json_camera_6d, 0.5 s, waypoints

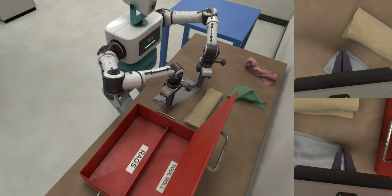R 122 36 1120, -4 62 78, -69 55 -47, 10. L 317 -80 1220, -3 62 78, -2 78 -62, 2. Base. Camera 904, 1 -65 -76
{"right": {"position": [0.122, 0.036, 1.120], "rotation": [0.724, 0.555, -0.410, -0.689, 0.549, -0.473], "gripper": 0.010}, "left": {"position": [0.317, -0.080, 1.220], "rotation": [0.999, 0.037, 0.011, -0.022, 0.781, -0.625], "gripper": 0.002}, "base": [0.000, 0.000, 0.000]}

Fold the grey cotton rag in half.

{"right": {"position": [0.124, 0.041, 1.122], "rotation": [0.724, 0.559, -0.405, -0.689, 0.553, -0.468], "gripper": 0.006}, "left": {"position": [0.318, -0.075, 1.223], "rotation": [0.999, 0.038, 0.011, -0.023, 0.786, -0.618], "gripper": 0.000}, "base": [0.000, 0.000, 0.000]}
